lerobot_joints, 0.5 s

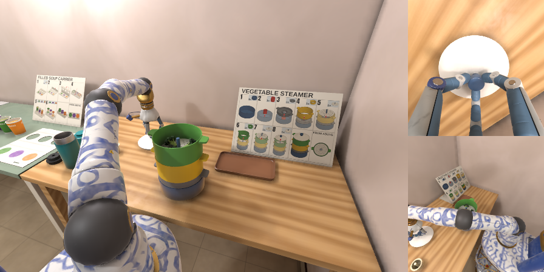R joints -40 64 -40 47 38 73 -1, 646 281 52, 7 4 -100, 98 20 8, 25, tips 0 -20 145, 18 10 145, -18 10 145. Torso joints 436. Base. Camera -88 -261 540, 81 29 -51, 32 -95 -3
{"j1.pos": -40.1, "j2.pos": 63.6, "j3.pos": -39.7, "j4.pos": 47.4, "j5.pos": 37.5, "j6.pos": 73.4, "j7.pos": -0.9, "grip.pos": 17, "thumb_x.pos": 0.0, "thumb_y.pos": -20.1, "thumb_z.pos": 145.1, "index_x.pos": 17.5, "index_y.pos": 10.3, "index_z.pos": 145.2, "middle_x.pos": -18.2, "middle_y.pos": 9.9, "middle_z.pos": 145.0, "t1.pos": 436.4, "forward.pos": 0.0, "left.pos": 0.0, "turn_left.pos": 0.0}

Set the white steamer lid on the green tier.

{"j1.pos": -39.6, "j2.pos": 61.8, "j3.pos": -39.9, "j4.pos": 45.5, "j5.pos": 36.6, "j6.pos": 76.6, "j7.pos": -0.1, "grip.pos": 7, "thumb_x.pos": 0.0, "thumb_y.pos": -5.0, "thumb_z.pos": 137.4, "index_x.pos": -2.3, "index_y.pos": -0.7, "index_z.pos": 133.7, "middle_x.pos": 1.5, "middle_y.pos": -0.1, "middle_z.pos": 133.2, "t1.pos": 436.5, "forward.pos": 0.1, "left.pos": 0.2, "turn_left.pos": 0.0}
